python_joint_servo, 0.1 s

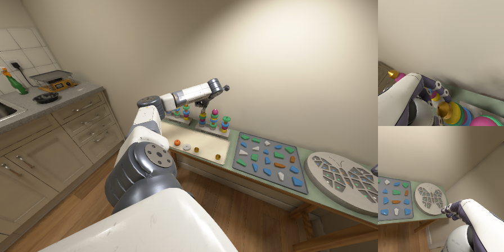R joints 116 15 -78 101 -98 101 -96, 477 31 424, 0 0 -100, 100 0 0, 96, tips 15 -12 123, 21 106 124, 4 106 125, -13 107 122, -28 104 102. L joints 46 74 -39 82 41 -96 88, 494 657 159, 0 0 -100, -2 -100 0, 6, tips -2 -32 124, 31 -60 125, 6 -45 70, -10 -42 62, -22 -40 57. Torso joints 688. Base. Head 63 40. Camera 89 76 610, 35 68 -64, 89 -46 0
right.servo_j([2.033, 0.265, -1.359, 1.766, -1.715, 1.764, -1.673])
right.gripper.move(0.096)
right.move_thumb(0.015, -0.012, 0.123)
right.move_index(0.021, 0.106, 0.124)
right.move_middle(0.004, 0.106, 0.125)
right.move_ring(-0.013, 0.107, 0.122)
right.move_little(-0.028, 0.104, 0.102)
left.servo_j([0.801, 1.289, -0.688, 1.437, 0.710, -1.671, 1.535])
left.gripper.move(0.006)
left.move_thumb(-0.002, -0.032, 0.124)
left.move_index(0.031, -0.060, 0.125)
left.move_middle(0.006, -0.045, 0.070)
left.move_ring(-0.010, -0.042, 0.062)
left.move_little(-0.022, -0.040, 0.057)
torso.move(0.688)
base.move(0.000, 0.000, 0.000)
head.move(1.094, 0.694)

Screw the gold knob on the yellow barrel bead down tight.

left.servo_j([0.800, 1.290, -0.688, 1.438, 0.710, -1.669, 1.535])
left.gripper.move(0.013)
left.move_thumb(0.002, -0.026, 0.124)
left.move_index(0.028, -0.066, 0.125)
left.move_middle(0.006, -0.045, 0.069)
head.move(1.092, 0.693)
